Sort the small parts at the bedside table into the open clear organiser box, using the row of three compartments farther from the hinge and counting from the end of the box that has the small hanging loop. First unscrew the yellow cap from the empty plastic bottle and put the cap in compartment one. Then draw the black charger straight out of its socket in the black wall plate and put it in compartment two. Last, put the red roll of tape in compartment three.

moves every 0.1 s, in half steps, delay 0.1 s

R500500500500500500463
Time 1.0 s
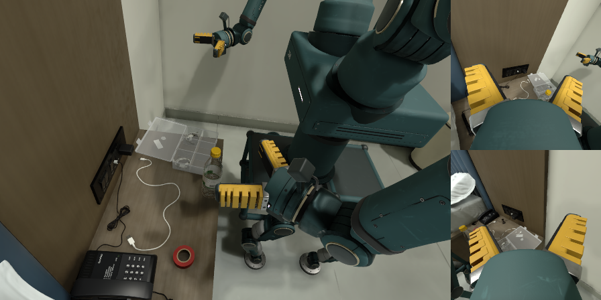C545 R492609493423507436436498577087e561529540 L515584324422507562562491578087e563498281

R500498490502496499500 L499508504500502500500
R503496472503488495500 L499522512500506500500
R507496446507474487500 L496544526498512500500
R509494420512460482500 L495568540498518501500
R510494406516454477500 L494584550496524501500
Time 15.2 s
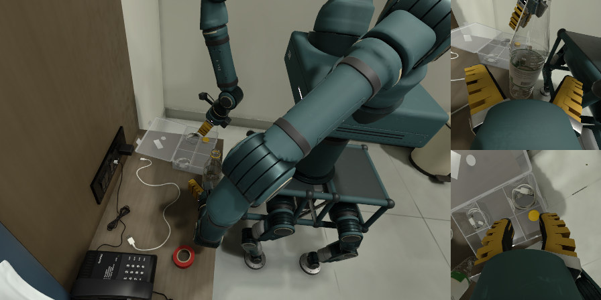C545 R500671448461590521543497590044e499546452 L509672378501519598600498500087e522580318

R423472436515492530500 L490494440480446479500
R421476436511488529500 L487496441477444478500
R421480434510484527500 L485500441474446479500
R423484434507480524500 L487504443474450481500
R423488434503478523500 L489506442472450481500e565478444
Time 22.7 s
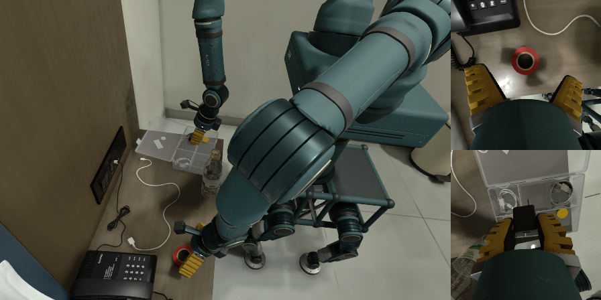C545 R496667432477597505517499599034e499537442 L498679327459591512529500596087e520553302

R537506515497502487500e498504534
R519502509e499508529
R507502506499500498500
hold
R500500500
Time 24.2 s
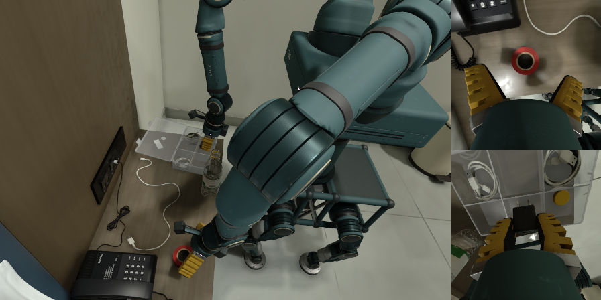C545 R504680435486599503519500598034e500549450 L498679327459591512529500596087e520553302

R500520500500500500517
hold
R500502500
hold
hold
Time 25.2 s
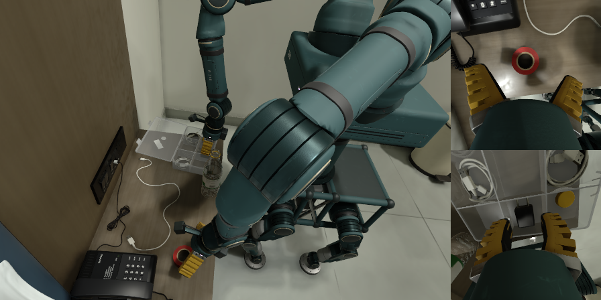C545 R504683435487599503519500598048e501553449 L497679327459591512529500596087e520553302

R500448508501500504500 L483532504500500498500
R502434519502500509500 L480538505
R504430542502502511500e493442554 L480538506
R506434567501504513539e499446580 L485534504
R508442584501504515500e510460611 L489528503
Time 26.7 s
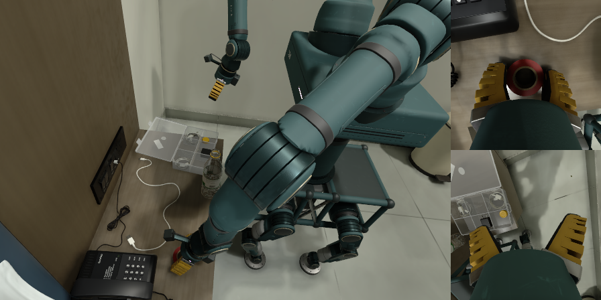C545 R508648479470595508523500597087e520526512 L491692329460591513529500596056e521566308

R500500500
hold
hold
hold
hold
L500484500
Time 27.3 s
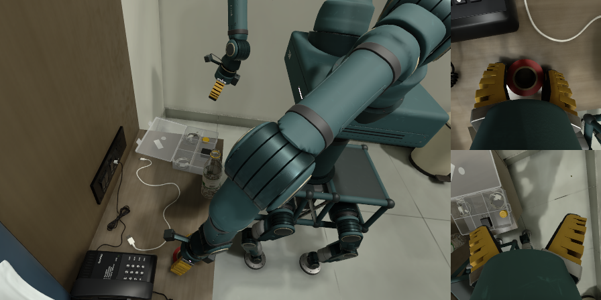C545 R508648479470595508523500597087e520526512 L491692329460591513529500596056e521565308

L501466502
L509448514499500494500e456436520
L517436531499498487500e430420553
L515440557498498481500e416424593
L507450582497498479500e417438624
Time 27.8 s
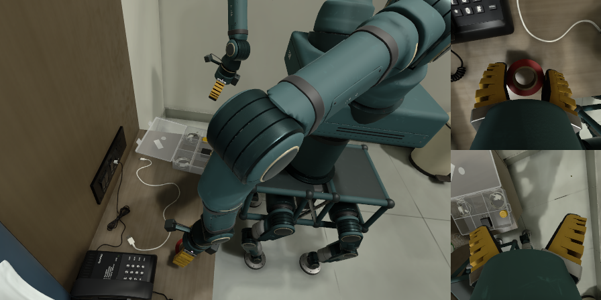C545 R508648479470595508524500597087e520526512 L493682332464592512529499596055e512553313

L493460597497498477500e422442652
L482468599498498475500e442454657
L474470601497498477500e461458645
L468472599497496479500e478464626
L468476599497496479500e490470611
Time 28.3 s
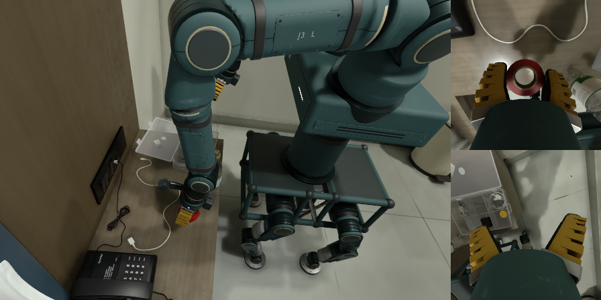C545 R508648479470595508524500597087e520526512 L490671357483598510526495596055e495538350

L467476603496496481500e497478598
L471482602496496485500
L475486603497496487500
L485490603496498491500e508496560
L498496602496498493500e511506564
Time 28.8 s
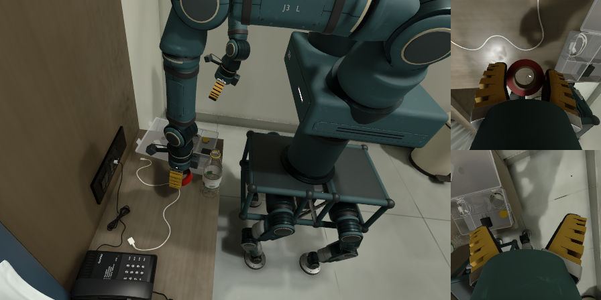C545 R508648479470595508524500597087e520526512 L482665385500600506521494597055e494533375

L514506604495496497500e518514580
L532514596496496499500e523516584
L551524580495498503500e534520599
L560528566497498505500e543518603
L553524546497498503500
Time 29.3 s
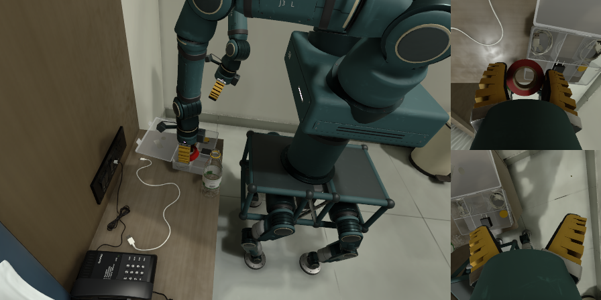C545 R508648479470595508524499597087e520526512 L488668411502600502519498598055e500536396

L535514525
L518508511500500502500
R500500500 L507504506
hold
hold
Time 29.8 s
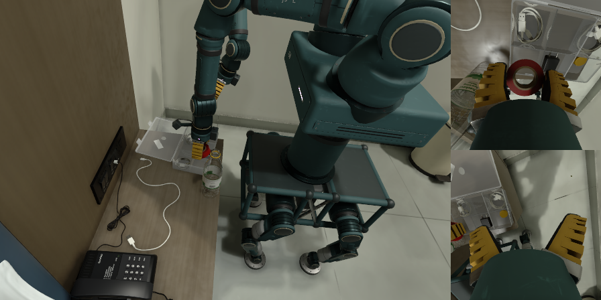C545 R508648479470595508524500597087e520526512 L497672418500600500519500598055e507539410

hold
hold
L500516500
L502532499
L502542499498498500500
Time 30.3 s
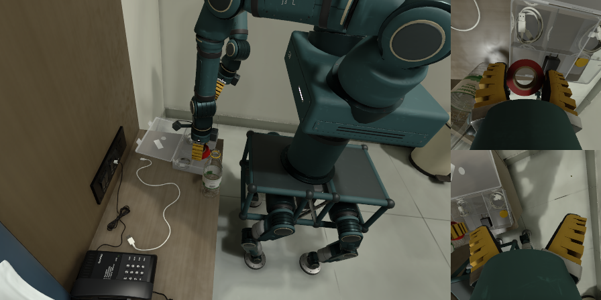C545 R508648479470595508524500597087e520526512 L497674418500600500519500598055e507540410

L500544498
L500538500
L500526500502500500516
L500514500
hold
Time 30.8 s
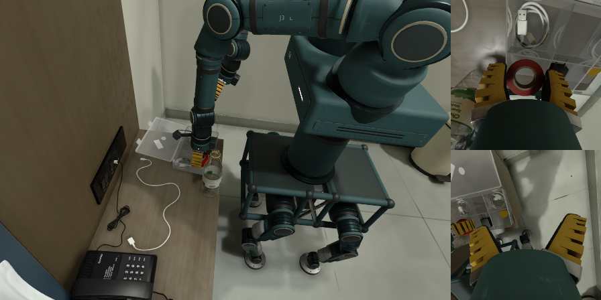C545 R508648479470595508524500597087e520526512 L497683418500600500518500598055e507551408

hold
hold
hold
hold
hold
L500484500
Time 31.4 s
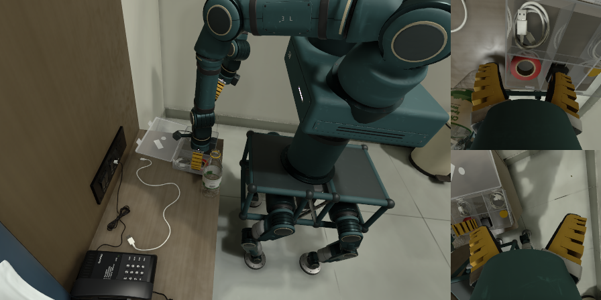C545 R508648479470595508524500597087e520526512 L497684418500600500518500598071e507552408

L500462500500502500516
L498438501500504502500
L492422500502508507500
L484408500508522518500
L479400501512536528500
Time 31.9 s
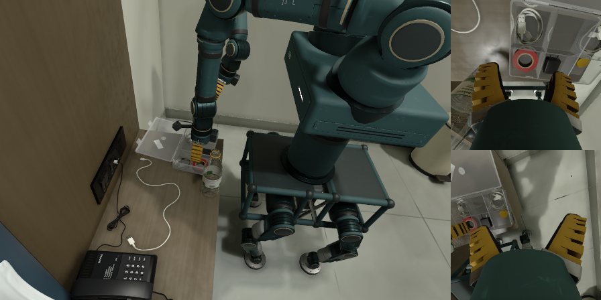C545 R508648479470595508524500597087e520526512 L496671418497600501521500598072e508539412

L474396504513540532500
L472400504511536531500
L479424503508528525500
L487454501506518516500
L492480500502510507500
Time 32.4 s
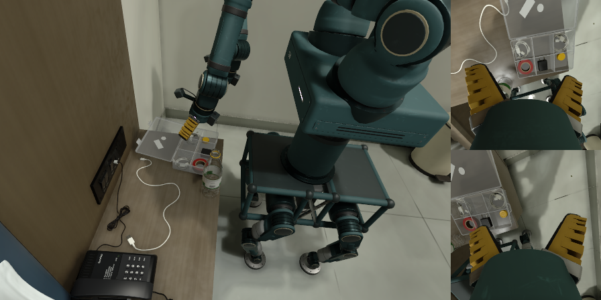C545 R508648479470595508524500597087e520526512 L491647419476596514549499587087e526520433

L496492499501504502500
hold
L500500500
hold
hold
hold
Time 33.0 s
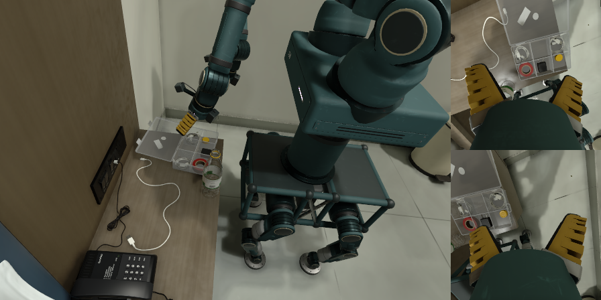C545 R508648479470595508524500597087e520526512 L489642419472594518554500584087e527519434

hold
hold
hold
hold
hold
hold
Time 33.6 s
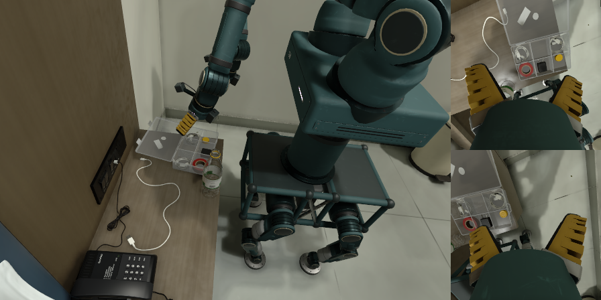C545 R508648479470595508524500597087e520526512 L489642419472594518554500584087e527519434

hold
hold
hold
hold
hold
hold
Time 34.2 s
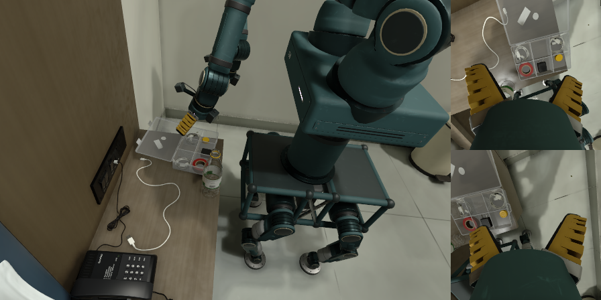C545 R508648479470595508524500597087e520526512 L489642419472594518554500584087e527519434

done
